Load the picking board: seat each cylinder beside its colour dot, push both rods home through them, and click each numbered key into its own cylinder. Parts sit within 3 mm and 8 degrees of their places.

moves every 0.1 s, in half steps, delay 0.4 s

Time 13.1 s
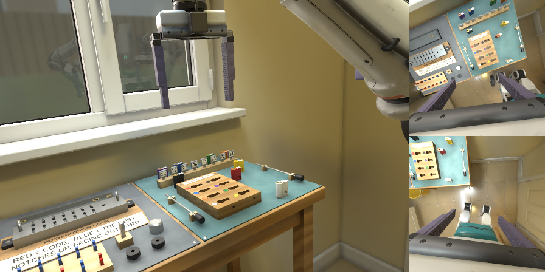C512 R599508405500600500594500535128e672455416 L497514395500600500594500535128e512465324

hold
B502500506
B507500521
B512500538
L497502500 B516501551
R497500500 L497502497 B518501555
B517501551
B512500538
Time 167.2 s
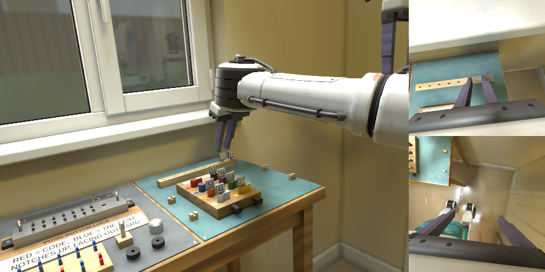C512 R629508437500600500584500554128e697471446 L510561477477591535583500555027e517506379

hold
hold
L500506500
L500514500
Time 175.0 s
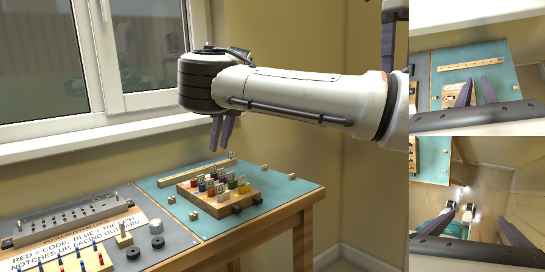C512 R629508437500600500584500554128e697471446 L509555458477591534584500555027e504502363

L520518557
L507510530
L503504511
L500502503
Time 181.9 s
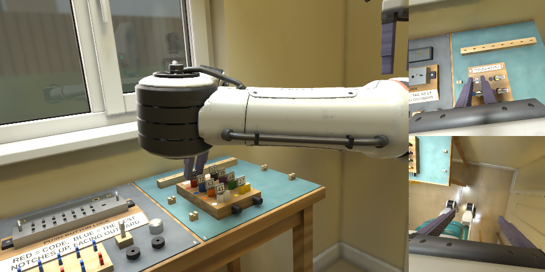C512 R629508437500600500584500554128e697471446 L488564425477591535584500555023e492508328

hold
hold
hold
L500496500
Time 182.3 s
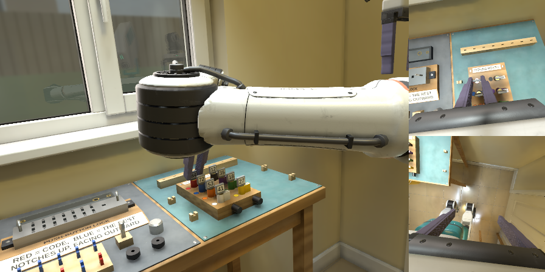C512 R629508437500600500584500554128e697471446 L488564425478591534584500555035e493508328

L500480500
L501462499
L510450496499500499500
L521444490496500499500
L541436479493500496500
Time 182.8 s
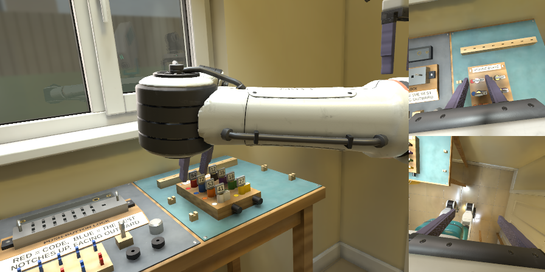C512 R629508437500600500584500554128e697471446 L488564425478591534584500555050e493508328

L558434471492500494500
L548450475493500496500
L530474485
L513490493
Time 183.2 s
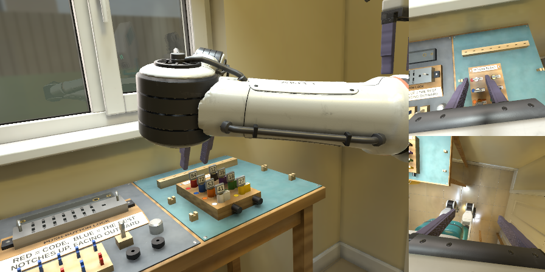C512 R629508437500600500584500554128e697471446 L490554424478592533584500555050e493505329

L504498499499500499500
L500500500
hold
hold
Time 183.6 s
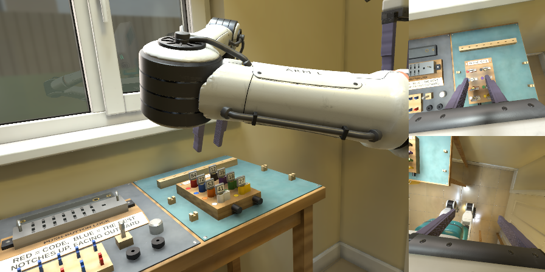C512 R629508437500600500584500554128e697471446 L500543419481594529584500555050e494500329

hold
hold
hold
hold
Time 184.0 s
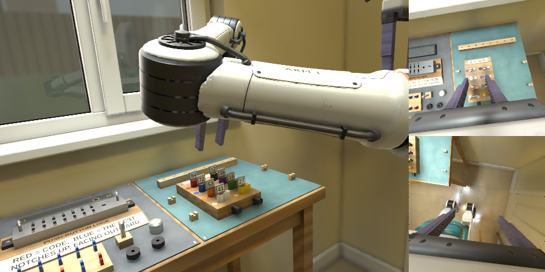C512 R629508437500600500584500554128e697471446 L500543419481594529584500555050e494500330

hold
hold
hold
hold
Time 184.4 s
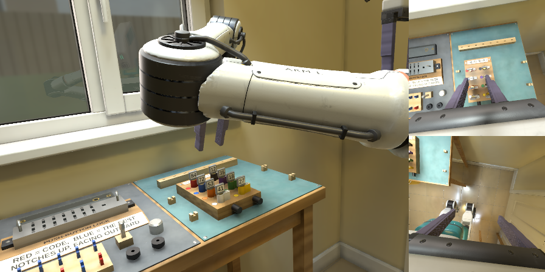C512 R629508437500600500584500554128e697471446 L500543419482594529584500555050e494500330

hold
hold
hold
hold
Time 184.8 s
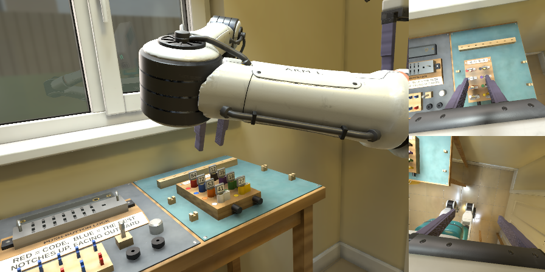C512 R629508437500600500584500554128e697471446 L500543419482594529584500555050e494500330

done
